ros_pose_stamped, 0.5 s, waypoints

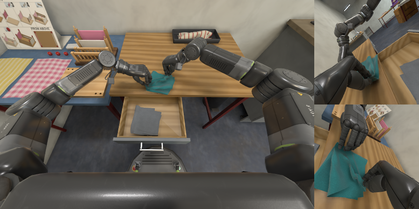R 586 -65 829, 4 -1 -100, 56 83 2, 0, tips 13 42 124, 21 53 126, 4 47 124, -13 47 121, -28 49 109. L 506 54 833, 2 -35 -94, -3 94 -35, 0, tips 14 -34 125, 22 -48 125, 4 -50 126, -13 -47 122, -28 -48 109. Base. Head 0 54. Camera 120 0 1288, 49 0 -87, 0 -100 0
right_pose: {position: {x: 0.5858, y: -0.0655, z: 0.8289}, orientation: {x: 0.291, y: 0.957, z: 0.002, w: 0.023}}
right_gripper: {position: 0.0000}
right_thumb: {thumb_x: 0.0129, thumb_y: 0.0417, thumb_z: 0.1241}
right_index: {index_x: 0.0209, index_y: 0.0530, index_z: 0.1264}
right_middle: {middle_x: 0.0038, middle_y: 0.0473, middle_z: 0.1236}
right_ring: {ring_x: -0.0125, ring_y: 0.0468, ring_z: 0.1212}
right_little: {little_x: -0.0279, little_y: 0.0486, little_z: 0.1091}
left_pose: {position: {x: 0.5056, y: 0.0545, z: 0.8328}, orientation: {x: -0.018, y: 0.984, z: -0.179, w: 0.008}}
left_gripper: {position: 0.0002}
left_thumb: {thumb_x: 0.0144, thumb_y: -0.0338, thumb_z: 0.1252}
left_index: {index_x: 0.0216, index_y: -0.0477, index_z: 0.1247}
left_middle: {middle_x: 0.0039, middle_y: -0.0504, middle_z: 0.1263}
left_ring: {ring_x: -0.0126, ring_y: -0.0473, ring_z: 0.1216}
left_little: {little_x: -0.0280, little_y: -0.0485, little_z: 0.1093}
base: {forward: 0.0000, left: 0.0000, turn_left: 0.000}
head: {pan: 0.000, tilt: 0.949}

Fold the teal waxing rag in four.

right_pose: {position: {x: 0.5864, y: -0.0657, z: 0.8326}, orientation: {x: 0.291, y: 0.957, z: 0.002, w: 0.023}}
right_gripper: {position: 0.0122}
right_thumb: {thumb_x: 0.0149, thumb_y: 0.0289, thumb_z: 0.1240}
right_index: {index_x: 0.0209, index_y: 0.0643, index_z: 0.1265}
right_middle: {middle_x: 0.0038, middle_y: 0.0646, middle_z: 0.1247}
right_ring: {ring_x: -0.0135, ring_y: 0.0631, ring_z: 0.1224}
right_little: {little_x: -0.0288, little_y: 0.0680, little_z: 0.1101}
left_pose: {position: {x: 0.5055, y: 0.0547, z: 0.8328}, orientation: {x: -0.019, y: 0.984, z: -0.179, w: 0.008}}
left_gripper: {position: 0.0000}
left_thumb: {thumb_x: 0.0164, thumb_y: -0.0534, thumb_z: 0.1186}
left_index: {index_x: 0.0201, index_y: -0.0403, index_z: 0.1220}
left_middle: {middle_x: 0.0043, middle_y: -0.0454, middle_z: 0.1236}
left_ring: {ring_x: -0.0125, ring_y: -0.0466, ring_z: 0.1213}
left_little: {little_x: -0.0279, little_y: -0.0492, little_z: 0.1093}
base: {forward: -0.0001, left: 0.0000, turn_left: 0.000}
